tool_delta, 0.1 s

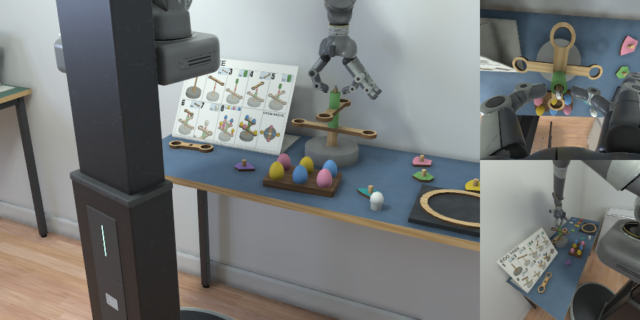R 290 447 1566, 1 100 0, 90 -1 -44, 41, tips 0 -35 159, 30 120 161, 0 29 159, -30 123 159. Base. Camera 668, 0 39 92, 100 1 0

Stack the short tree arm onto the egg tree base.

R500500450500500505494t500506498i500503498m500497499r500500499 B500500500
